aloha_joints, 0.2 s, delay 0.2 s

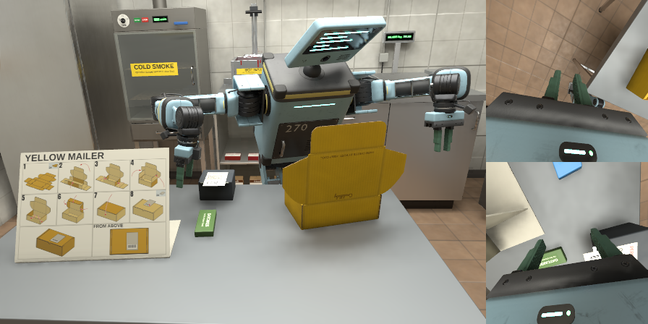R joints 105 92 -69 114 -96 99 -49, 385 -535 112, 0 -17 -99, -94 34 -5, 88. L joints 137 64 -94 112 -86 91 -133, 498 328 170, 17 -1 -99, -1 -100 1, 24. Torso joints 352. Base. Camera 1451 -527 583, -91 16 -37, 19 98 -4
[2.399, 1.118, -1.639, 1.955, -1.500, 1.581, -2.317, 0.22, 1.840, 1.612, -1.202, 1.988, -1.678, 1.721, -0.859, 0.80, 0.352, 0.000, 0.000, 0.000]

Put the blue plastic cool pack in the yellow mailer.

[2.402, 1.118, -1.638, 1.955, -1.499, 1.584, -2.317, 0.22, 1.827, 1.715, -1.294, 1.822, -1.763, 1.606, -1.317, 0.80, 0.351, 0.000, 0.000, 0.000]
